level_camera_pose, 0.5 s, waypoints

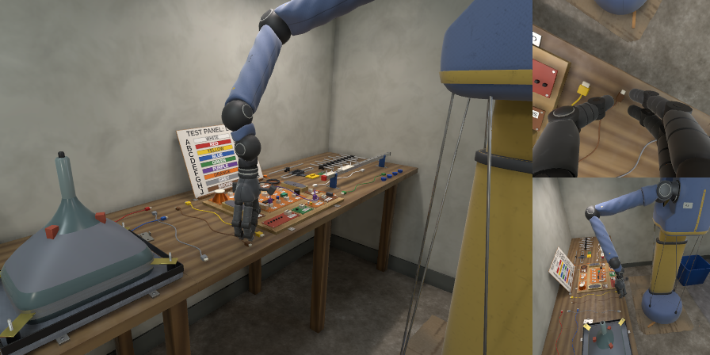R -53 460 944, 0 100 -1, -33 -1 -94, 24, tips 0 -24 177, 15 22 178, -15 22 178. Base. Camera 1232, 0 29 96, 100 0 0
R487615486500600499467499406024t500500500i500500500m500500500 B500500500

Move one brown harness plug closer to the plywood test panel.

R487623487499600500467500405023
